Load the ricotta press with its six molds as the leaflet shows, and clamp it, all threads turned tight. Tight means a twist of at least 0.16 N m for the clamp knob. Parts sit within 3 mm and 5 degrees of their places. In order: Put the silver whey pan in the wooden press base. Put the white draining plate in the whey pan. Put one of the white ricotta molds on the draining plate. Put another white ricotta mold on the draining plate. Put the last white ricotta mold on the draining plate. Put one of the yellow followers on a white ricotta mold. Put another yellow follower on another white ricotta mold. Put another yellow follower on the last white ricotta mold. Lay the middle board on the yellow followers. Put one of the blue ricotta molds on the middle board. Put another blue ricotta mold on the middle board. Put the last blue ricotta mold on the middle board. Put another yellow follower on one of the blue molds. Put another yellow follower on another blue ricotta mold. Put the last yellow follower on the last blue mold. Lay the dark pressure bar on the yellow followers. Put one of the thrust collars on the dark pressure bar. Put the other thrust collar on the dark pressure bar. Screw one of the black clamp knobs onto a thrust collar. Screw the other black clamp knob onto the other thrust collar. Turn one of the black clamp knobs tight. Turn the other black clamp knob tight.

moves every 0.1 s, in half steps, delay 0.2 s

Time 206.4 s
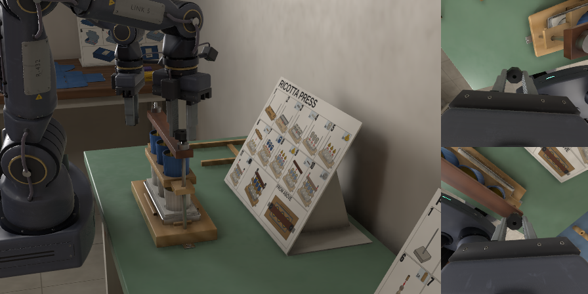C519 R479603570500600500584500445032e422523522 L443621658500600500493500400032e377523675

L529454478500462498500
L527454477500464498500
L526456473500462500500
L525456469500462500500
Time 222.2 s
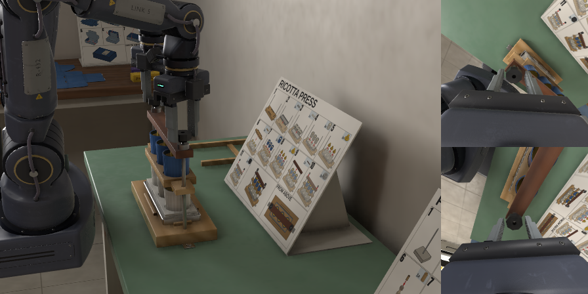C519 R480604570500600500558500581045e422523522 L459604637499600500585500448045e393523674

R498498500500426500500 L498500499502426500500
R498498499500468500476 L496500501502470500476
hold
L498498500
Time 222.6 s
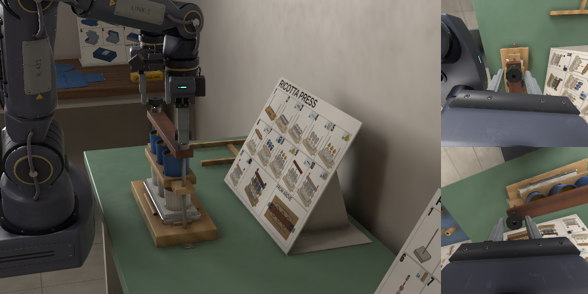C519 R480604571500600500488500599045e422523522 L459604637499600500598501519045e393523672

hold
L500498500500500498500
hold
R498500499500504500500 L500498500500502500500
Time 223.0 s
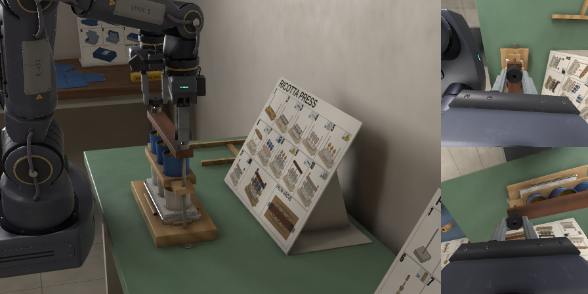C519 R480604571500600500485500599033e422523522 L459604637499600500598501521033e393523672

R498500499500538500500 L498498500500538500500
R498500499500582500500 L498498500500582498500
R498500499500608498500 L500498500500608500500
R498500500500612498500 L500498500500612500500
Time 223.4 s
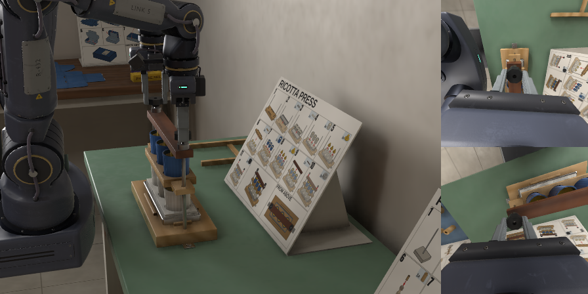C519 R480604571500600500497500600032e422523522 L459604637500600500599500510032e393523672

R498500500500614500500 L500498500498614500500
R498500500500614500500 L500498500498616500500
R498500500500614498500 L500498500498614500500e506506515
R498500500500614498500 L500498498498614500500
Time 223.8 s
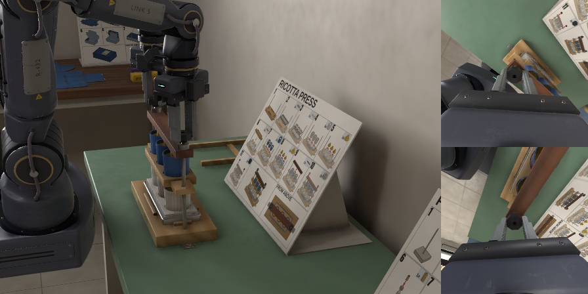C519 R480604570500600500571500571032e422523522 L459604637500600500576500435032e393523674

R498500500500616500500 L500498498498614500500
R498500500500614498500 L500498498498614500500
R498500500500612498500 L500498498500612500500
R500500500500614500500 L500498498500614500500
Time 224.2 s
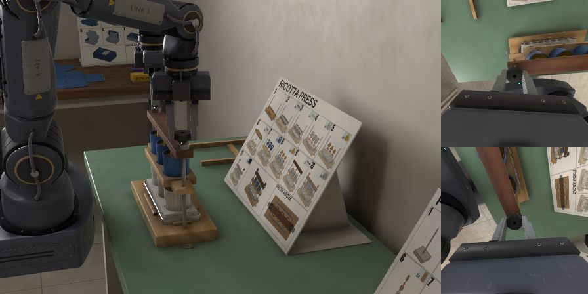C519 R479604570500600500600500493032e422523522 L459604638500600500500500400032e394524676

R500500500500612498500 L500498498498614500500
R500500500500614498500 L500498498500616500500
R500500500500614500500 L500498498500614500500
R500500500500614498500 L500498498500614500500e511510518
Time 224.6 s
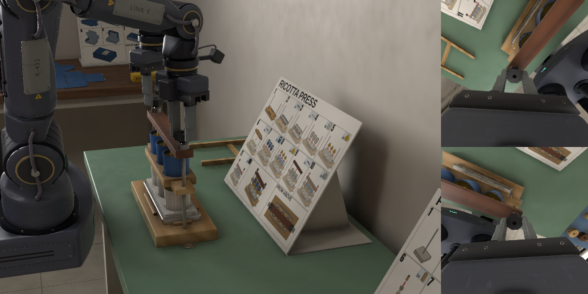C519 R479604570500600500562500422032e422523522 L459604638500600500426500433032e395525678

R500500500500614498500 L500498498500614500500
R500500500500614500500 L500498498500614500500
R500500500500616500500 L500498498500616500500
R500500498500616498500 L500498498500614500500
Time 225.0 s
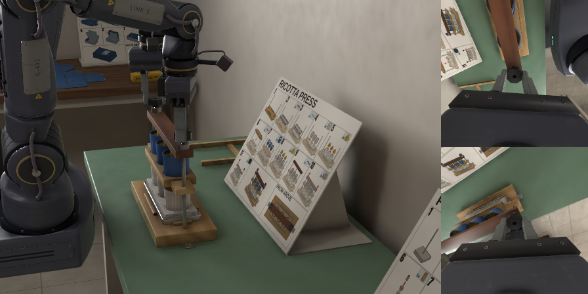C519 R479604571500600500483500401032e422523523 L459604638500600500401500510032e397527681

R500500498500614500500 L498498499500614500500
R500500498500614500500 L498498499500614500500e517518525
R500500498500614498500 L498498499500614500500
R500500498500612500500 L498498499500612500500
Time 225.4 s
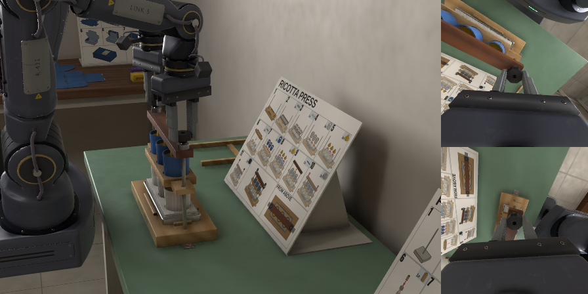C519 R479604571500600500415500448032e422523523 L459604638500600500442500582032e399529684

R500500498500614500500 L498498499500614500500
R500500498500612500500 L498498499500612500500
R500500498500576500500 L498498499500576500500
R498500499500532500500 L498498499500530500500
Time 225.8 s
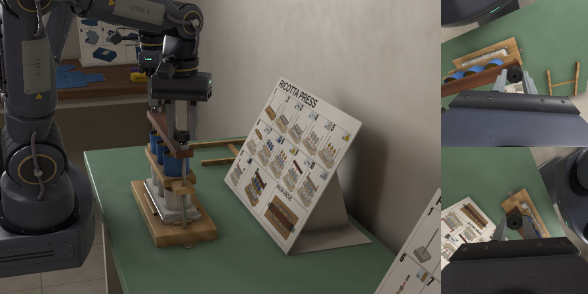C519 R479604571500600500404500529032e422523523 L459604637500600500523500597032e403534690

L498498499500506500500
hold
R498500499500500500513 L498498499500500500513
hold
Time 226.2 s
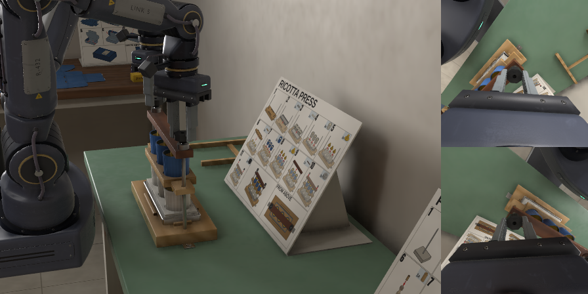C519 R480604571500600500420500560032e422523523 L459604637500600500554500584032e404536693

hold
hold
R498498500500496500500 L500500500500496500500
R498498500500462500500 L500500500500462500500
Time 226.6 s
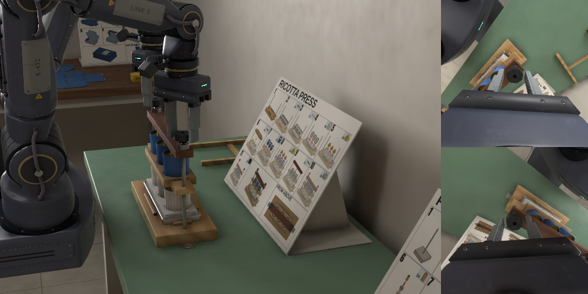C519 R479604570500600500420500560045e422523523 L459604637500600500554500584045e404536693

R500498500500418500500 L498500500500418500500
R498500500500394500500 L498498500500394500500
R498500500500388500500 L498498499500388500500
R498498499500386500500 L498498500500386500500
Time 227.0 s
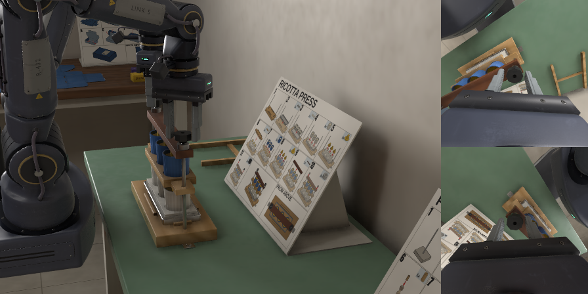C519 R480604571500600500403500525045e422523523 L459604637500600500517500598045e403534690

R498498499500386500500 L498498500502386500500
R498498499500386500500 L498498500502388500500
R498498500500386500500 L498500499500388500500
R498498500500388500500 L498500499500386500500
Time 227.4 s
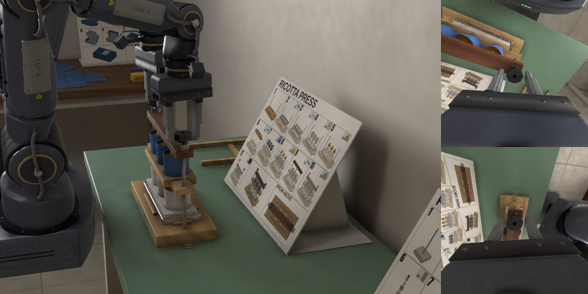C519 R479604571500600500418500443045e422523523 L459604637500600500438500578045e399529685

R498500499500388500500 L498498500500386500500
R498500499500384500500 L498498500500386500500
R498498500500384500500 L498500500500386500500
R498498500500388500500 L498500499500388500500
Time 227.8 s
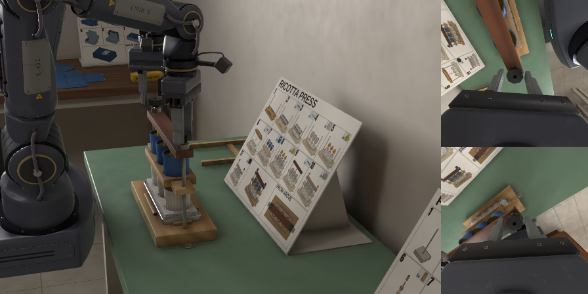C519 R479604570500600500488500401045e422523523 L459604637500600500400500505045e397527681

R498498499500388500500 L498498499500388500500
R498498499500386500500 L498498500500386500500
R498498500500386500500 L498498500500384500500
R498498500500386500500 L498498500500386500500e499498496
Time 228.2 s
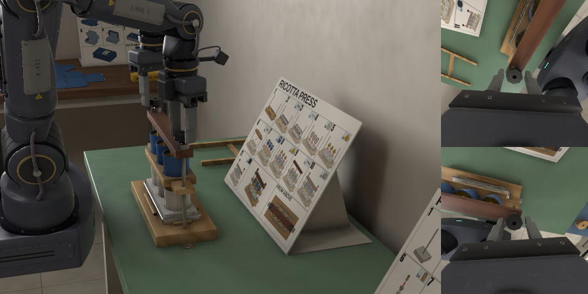C519 R479604570500600500565500424045e422523523 L459604637500600500429500429045e395525678

R498500500500386500500 L498498500500388500500
R498500500500386498500 L498500500500388500500
R498498499500386498500 L498500499500386500500
R498498499500388500500 L498498499500388500500
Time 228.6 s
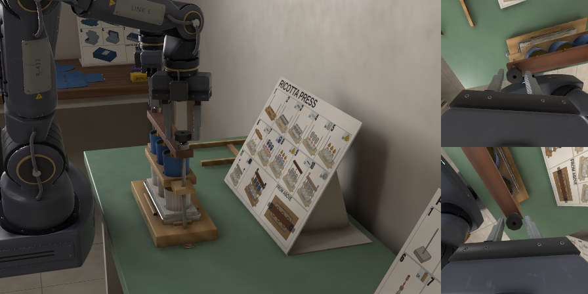C519 R480604571500600500600500500045e422523523 L459604638500600500507500400045e394524676

R498498500500386500500 L498498499500386500500
R498500500500390500500 L498498500500388500500
R498498499500388500500 L496498501500388500500
R498498499500386500500 L498500500500386500500
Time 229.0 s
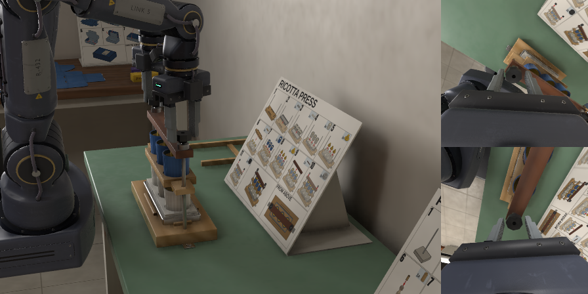C519 R480604571500600500567500575045e422523523 L459604637500600500579500439045e394523674

R498498500500392498500 L498500499500392500500
R498500500500426498500 L498500499500428500500
R498500500500468500476 L498498499500468500476
L498498500
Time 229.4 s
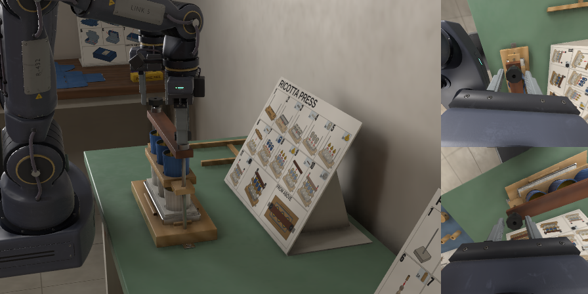C519 R480604570500600500492500600045e422523522 L459604637500600500599500515045e393523672

hold
hold
hold
R498498499500500500500
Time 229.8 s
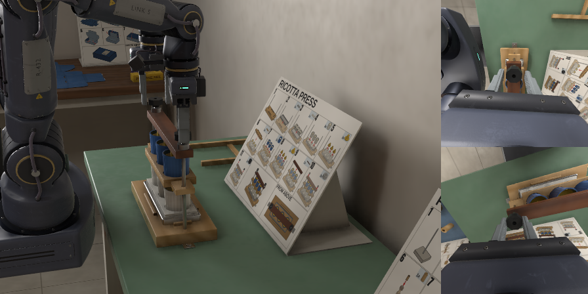C519 R480604571500600500486500599033e422523523 L459604637500600500598501521037e393523672

R498498499500502500500 L498500500500504498500
R498498499500538500500 L498500500500538498500
R498498499500584500500 L498500500502582500500
R498498499500608500500 L498500500500608498500
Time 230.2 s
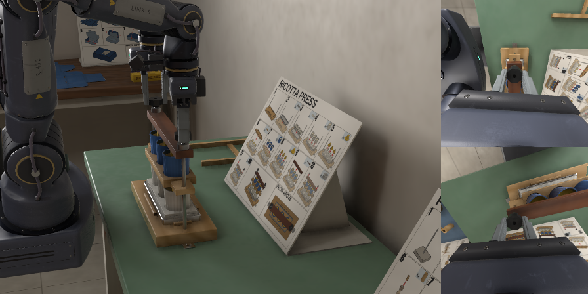C519 R480604571500600500490500599032e422523523 L459604637499600499599501517032e393523672

R498498499500612500500 L500500500500614498500
R498498500500614500500 L500500500500614498500
R498498500500612500500 L500500500500612498500
R498498500500612500500 L500500500500614498500e506506515
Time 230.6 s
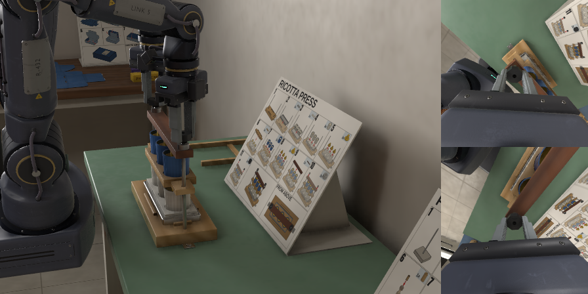C519 R480604570500600500563500577032e422523523 L459604637499600500582500442032e393523673

R498498500500614498500 L500500500500616498500
R498498500500612498500 L500500500500610498500
R498498500500614500500 L502500500498612499500
R498498500500616498500 L501500498498616500500
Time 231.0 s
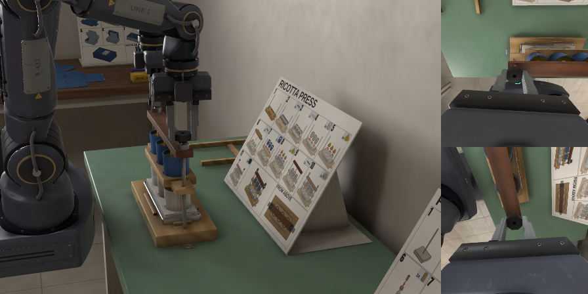C519 R479604570500600500600500505032e422523523 L459604637500600500512500401032e394524676

R500498500500612498500 L501500498498612500500
R500498500500614500500 L501500498498614499500
R500498500500614498500 L500500498498616500500
R500498500500614498500 L500500498498614500500
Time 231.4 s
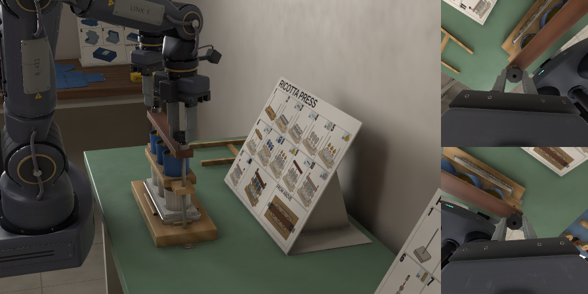C519 R479604570500600500570500428032e422523523 L459604638500600501434500425032e395525677

R500498500500614500500 L500500498498612500500
R500498500500612498500 L500500498498612500500
R502498500500614498500 L500500498498616500500e513514519
R502498500500614500500 L499500496499616502500
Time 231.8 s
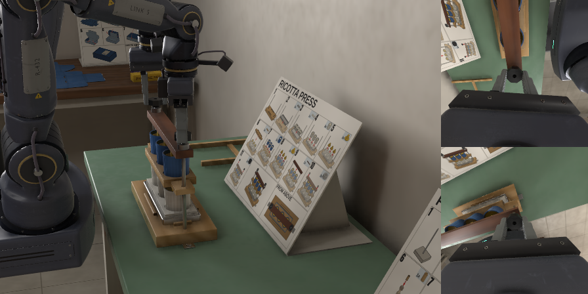C519 R479604571500600500492500400032e422523523 L459604638500600500400500500032e396526680

R501498498500612498500 L499500496500612502500
R501498498500614498500 L498500499500612502500
R500498498500614500500 L498500499500614502500
R500498498500614500500 L498500499500614502500
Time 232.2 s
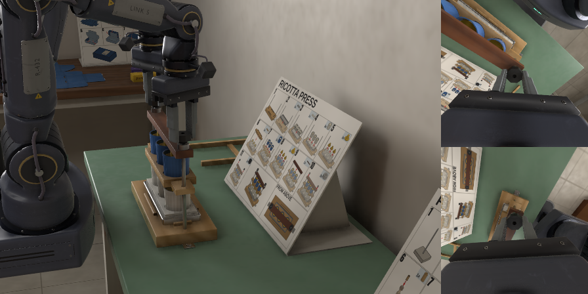C519 R479604571500600500421500439032e422523523 L459604638500600500434500575032e398529683

R500498498500614500500 L498500499500614502500e522522527
R500498498500614500500 L498500499500614500500
R500498498500612500500 L498500499500612500500
R500498498500578500500 L498500499500578500500
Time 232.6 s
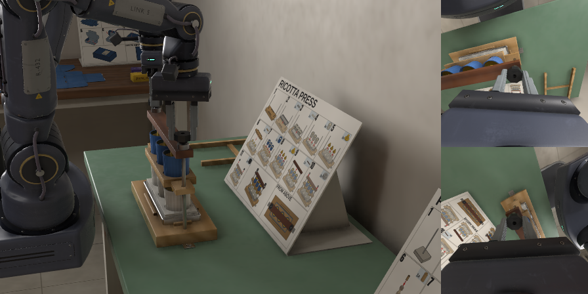C519 R479604571500600500402500519032e422523523 L459604637500600500512500599032e401532688

R498498499500532500500 L498500500500532500500
hold
hold
R498498499500500500513 L498500500500498500513
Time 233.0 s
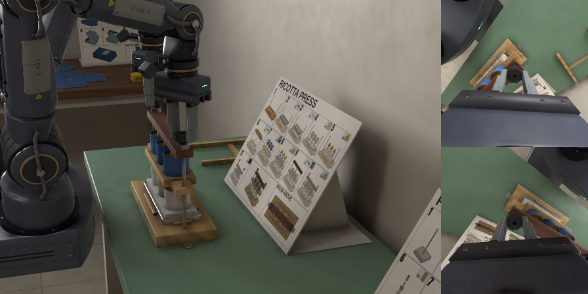C519 R480604571500600500420500560032e422523523 L459604637500600499555500584032e404535692

hold
hold
hold
hold
hold
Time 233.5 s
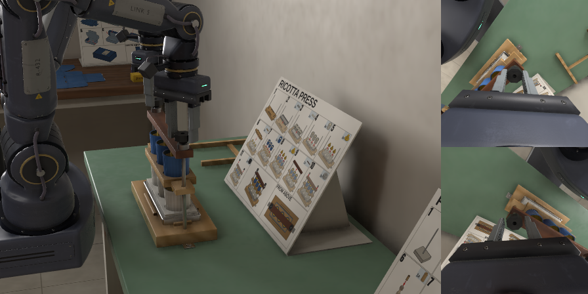C519 R480604571500600500420500560045e422523523 L459604637500600500554500584032e404535692

R498498499500496500500 L498498499500498500500
R498498500500462500500 L498498499500468500500
R498500500500418500500 L500498498500430500500
R498500500500394500500 L500498498502410500500
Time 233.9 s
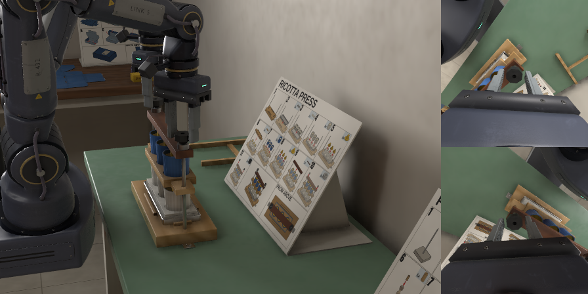C519 R480604571500600500420500559045e421523523 L459604637500600499554501584045e404535692

R498498500500386500500 L498498499502404500500
R498498499500384500500 L498498500500402500500
R498498499500386500500 L498498500500404498500
R498500499500388500500 L498498500500404500500
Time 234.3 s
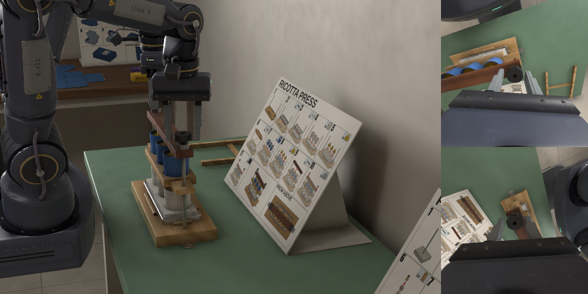C519 R480604571500600500400500493045e422523523 L459604637500600500496500600045e401531687

R498500499500388500500 L496500499500404500500
R498498500500386500500 L498500499500402500500
R498498500500388500500 L498498499500404500500
R498498499500386500500 L498498500500402500500
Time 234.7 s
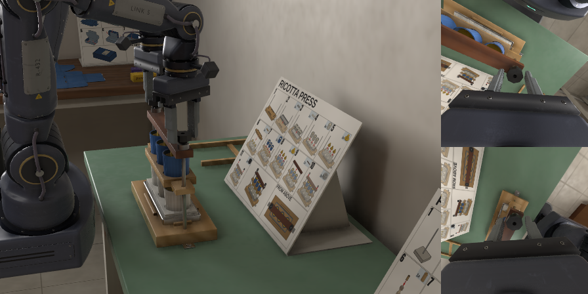C519 R479604570500600500439500420045e422523523 L459604637500600500431500572045e398528683

R498498499500384500500 L498498500500402500500
R498498500500388500500 L498500500500404500500
R500500500500386500500 L498500500500402500500
R498500500500386498500 L498498500500404500500
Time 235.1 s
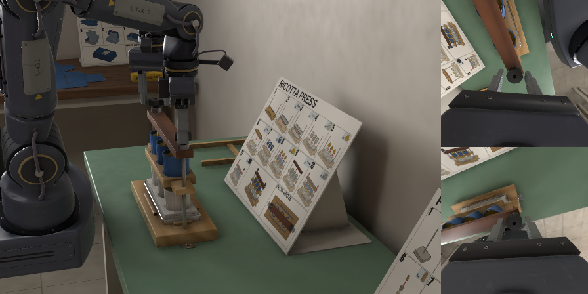C519 R479604570500600500519500402045e422523523 L459604637500600500400500509045e396527680

R498498499500388498500 L498498499500404500500
R498498499500388500500 L498498499500404500500e499498496
R498498500500386500500 L498500500500404500500
R498498500500388500500 L498500500500404500500
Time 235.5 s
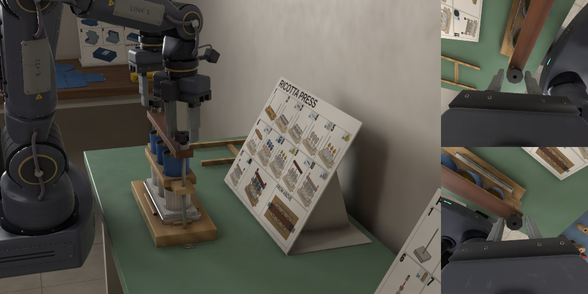C519 R479604570500600500586500449045e421523523 L459604637500600500420500440045e395525678

R498498499500388500500 L496498499500404500500
R498498499500386500500 L498498499500404500500
R498498500500388498500 L498500500500404500500
R498500500500386498500 L498498500500402500500
